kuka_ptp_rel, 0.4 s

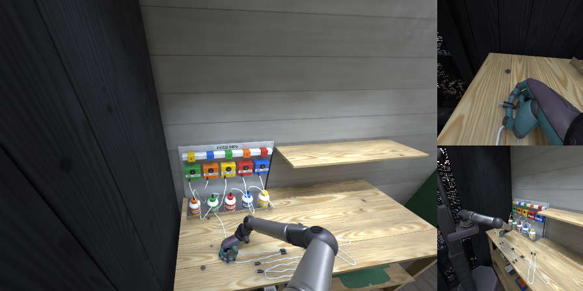R joints 50 100 56 81 -37 57 -64, 424 41 0, -52 13 -85, 24 97 0, 1, tips 18 34 106, 20 57 108, 7 43 71, -10 40 62, -21 40 56. Torso joints 832. Base. Camera 33 141 926, 87 -11 -47, -13 -99 0

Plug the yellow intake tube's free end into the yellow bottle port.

PTP_REL {A1 -0.26, A2 -3.15, A3 1.89, A4 0.35, A5 1.78, A6 2.28, A7 1.30}
GRIP(0.0)
SET_thumb({thumb_x 0.5, thumb_y 1.4, thumb_z -0.4})
SET_index({index_x 0.2, index_y -1.0, index_z -0.4})
SET_middle({middle_x 0.0, middle_y 0.1, middle_z -3.6})
SET_ring({ring_x 0.1, ring_y 0.4, ring_z -2.8})
SET_little({little_x 0.0, little_y 0.7, little_z -2.6})
